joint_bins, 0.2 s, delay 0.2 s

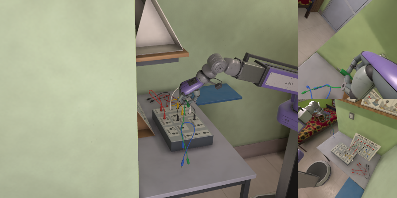R joints 19 109 96 -14 -73 1, 652 -253 1205, -9 -20 -98, 91 -42 0, 0, tips 17 38 104, 20 56 103, 7 33 70, -8 29 65, -17 31 57. Torso joints 714. Base. Camera 1577 698 1928, -53 -71 -47, -80 60 0

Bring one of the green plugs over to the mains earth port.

127 130 125 128 127 126 1 128 128 128 128 128 128 128 128 128 128 128 128 128 128 128 128 128 128 128
